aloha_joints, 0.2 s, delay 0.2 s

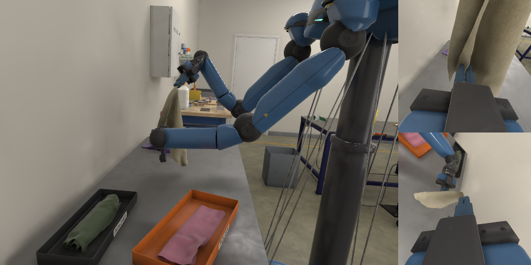R joints 10 33 111 56 -109 -104, 603 -132 395, 38 73 -57, 58 29 76, 2. L joints -9 34 49 79 -73 -99, 646 -85 170, 12 -97 -21, -99 -10 -10, 5. Torso joints 756. Base. Camera 418 998 469, 7 -97 -24, -100 -8 5
[-0.155, 0.599, 0.855, 1.384, -1.276, -1.736, 0.06, 0.178, 0.578, 1.945, 0.970, -1.896, -1.812, 0.02, 0.756, 0.000, 0.000, 0.000]

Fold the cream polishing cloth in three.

[-0.155, 0.598, 0.857, 1.382, -1.274, -1.735, 0.00, 0.178, 0.578, 1.944, 0.970, -1.896, -1.810, 0.00, 0.756, 0.000, 0.000, 0.000]
